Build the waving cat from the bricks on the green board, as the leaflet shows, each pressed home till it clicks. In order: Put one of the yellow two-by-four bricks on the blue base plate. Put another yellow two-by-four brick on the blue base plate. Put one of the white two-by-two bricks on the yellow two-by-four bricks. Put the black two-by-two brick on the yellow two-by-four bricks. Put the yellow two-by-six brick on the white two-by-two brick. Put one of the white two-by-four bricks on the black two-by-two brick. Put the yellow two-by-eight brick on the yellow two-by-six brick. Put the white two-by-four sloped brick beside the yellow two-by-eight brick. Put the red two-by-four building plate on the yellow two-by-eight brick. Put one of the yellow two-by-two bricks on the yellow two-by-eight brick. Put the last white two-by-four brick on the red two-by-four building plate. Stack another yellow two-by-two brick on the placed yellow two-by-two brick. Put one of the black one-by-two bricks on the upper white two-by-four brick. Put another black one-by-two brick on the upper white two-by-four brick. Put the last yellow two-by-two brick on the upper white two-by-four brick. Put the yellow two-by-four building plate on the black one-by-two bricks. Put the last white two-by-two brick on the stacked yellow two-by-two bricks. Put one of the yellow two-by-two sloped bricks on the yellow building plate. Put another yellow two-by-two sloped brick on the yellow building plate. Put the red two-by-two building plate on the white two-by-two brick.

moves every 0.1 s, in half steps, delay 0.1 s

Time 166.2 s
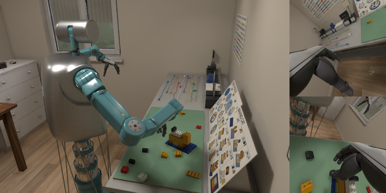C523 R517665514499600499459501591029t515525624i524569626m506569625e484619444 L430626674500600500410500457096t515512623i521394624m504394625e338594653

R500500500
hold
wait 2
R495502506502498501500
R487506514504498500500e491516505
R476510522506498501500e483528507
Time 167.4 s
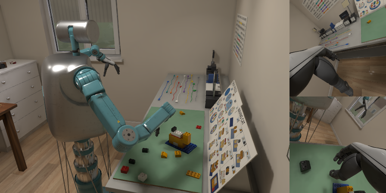C523 R508668522498600509461491591029t515525624i524569626m506569625e475629445 L430626674500600500410500457096t515512623i521394624m504394625e338594654

R451514505514522503500e406558510
R453514491512528503500e394550508
R457516475509532504500e384540506
R459520456503536504500e378528505
R461522439498540504500e373514505
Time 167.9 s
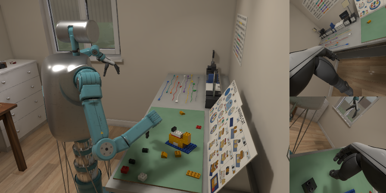C523 R495672522498598522481478596029t515525624i524569626m506569625e449643447 L430626674500600500410500457096t515512623i521394624m504394625e338594654

R461522425491542505500e375502506
R461520416487542505500e382490505
R458518413482538505500e391482505
R459514415482534505500e404476505
R461512421482530505500e420472505
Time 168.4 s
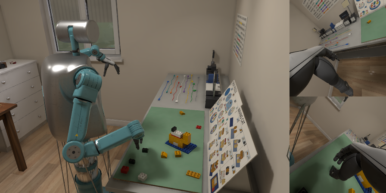C523 R485677503502599514517486597029t515525624i524569626m506569625e417642448 L430626674500600500410500457096t515512623i521394624m504394625e338594653

R466508432482524505500e437474505
R473504449485516504500e455480505
R483502467490510502500
hold
R499500497
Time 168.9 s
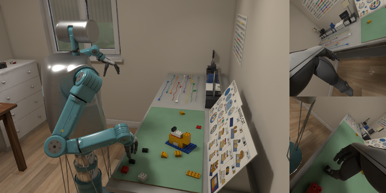C523 R477679486500600501536499593029t515525624i524569626m506569625e402637449 L430626674500600500410500457096t515512623i521394624m504394625e338593653

hold
hold
hold
R502516501e503496490
R504532502499502502500e504492482
R502538501e503494488
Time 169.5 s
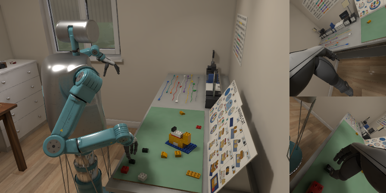C523 R477680486500600500537500593029t515525624i524569626m506569625e402636449 L430626674500600500410500457096t515512623i521394624m504394625e338594653

R502534501t500504500i500496500m501498501
R500522500t500506500i500494500m501496501
Ri500494500m500496500
R500502500t500505500i500493500m500494500
Rt500504500i500493500m500494500
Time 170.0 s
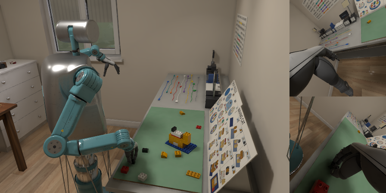C523 R477687486499600500537500593020t515529624i524564626m507566626e403636448 L430626674500600500410500457096t515512623i521394624m504394625e338593653

Rt500504500i500493500m500495500
Rt500499500i500497500m500494500
Rt500502499i499497499m500498499
R500498500t501512496i498493497m500495497
R500486500t503523492i498489496m499492496
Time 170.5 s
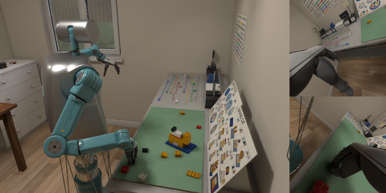C523 R477687486499600500538500593013t515530625i524558626m507559626e403636448 L430626674500600500410500457096t515512623i521394624m504394625e338593653

R502472501498502499500t504529488i497486494m499489494
R506466505498508499500t504527489
R513468511500516500500m499488494
R525472521503528499500t503526490i497485494m499489495
R538474527500540500500e514518513
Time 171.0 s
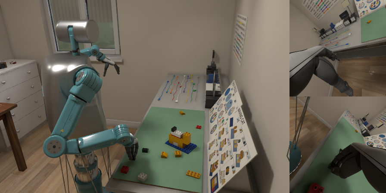C523 R479680488500600499545501589009t515533624i524557626m506559625e403637449 L430626674500600500410500457096t515512623i521394624m504394625e338593653

R552474534500552500500e529522510
R568474539500562500500e545534522
R577474542501568498500e561542534
R584474543501568498500e577548547
R585474539500568500500e590548557
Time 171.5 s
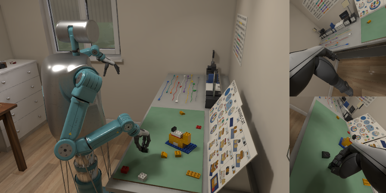C523 R493674496499600500580501561009t514534624i524557626m506559625e412644454 L430626674500600500410500457096t515512623i521394624m504394625e338594654

R588474538500568500500e602542565
R588474538500568500500e612530559
R587474540498568499500e616520563
R586474537499570497500e619508567
R585474539501568498500e617494570
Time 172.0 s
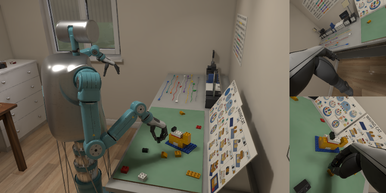C523 R516667507499600500600501504009t514534624i524557626m506559625e439653469 L430626674500600500410500457096t515512623i521394624m504394625e338594654

R586474537501566498500e611482574
R583476536499562497500e597474585
R572480530498554499500
R561484525500542500500
R549490517501532498500
